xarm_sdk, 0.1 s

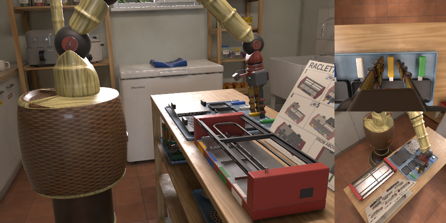R 741 -76 33, 14 0 -99, -2 -100 0, 40. Camera 113 -1204 408, 20 94 -28, 97 -22 -4
arm.set_servo_cartesian([740.8, -75.5, 32.6, -179.8, -7.8, -1.1])
arm.set_gripper_position(256)

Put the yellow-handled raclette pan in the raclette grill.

arm.set_servo_cartesian([740.9, -75.9, 32.3, -179.9, -7.7, -1.1])
arm.set_gripper_position(0)
